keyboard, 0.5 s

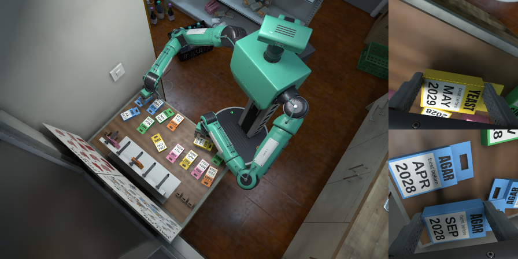R -288 1364 747, -27 96 -6, -62 -22 -75, 84. L 68 1377 477, -11 97 -19, 91 2 -41, 84. Base. Camera 1441, 1 93 36, 100 -1 0

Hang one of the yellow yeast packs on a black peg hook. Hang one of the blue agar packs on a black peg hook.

R> d7 r41 s88 k15 j14 x3 L> a17 r33 s30 k12 e17 j4 x2
